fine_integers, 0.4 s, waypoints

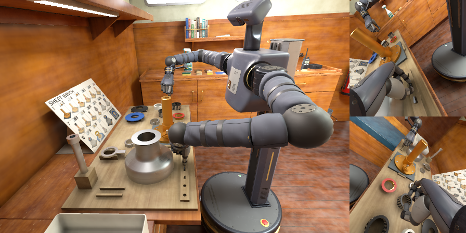R 431 -235 134, 0 0 -100, 27 96 0, 11, tips 18 28 107, 18 65 108, 6 43 74, -10 40 66, -21 39 60. L 401 283 35, 1 -5 -100, 7 100 -5, 3, tips 15 -33 125, 16 -58 125, 6 -44 69, -10 -40 61, -21 -39 56. Base. Camera 454 867 510, -4 -90 -43, -100 6 -4
43127,-23540,13446,-4296,-31119,57,1108,1786,2826,10682,1768,6535,10783,648,4333,7372,-983,4040,6612,-2150,3888,5954,40122,28340,3499,1169,31309,-744,323,1483,-3267,12497,1598,-5767,12533,643,-4413,6945,-965,-4011,6142,-2146,-3936,5576,0,0,0

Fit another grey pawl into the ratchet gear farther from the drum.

43155,-23550,13436,-4294,-31081,-49,1190,1783,2790,10754,1766,6522,10775,648,4338,7387,-985,4044,6613,-2109,3938,5922,40143,28336,3783,1381,31389,-702,0,1574,-4103,12275,1682,-5196,12349,646,-4418,6599,-1059,-4182,5906,-2034,-4031,5456,-2,0,-11
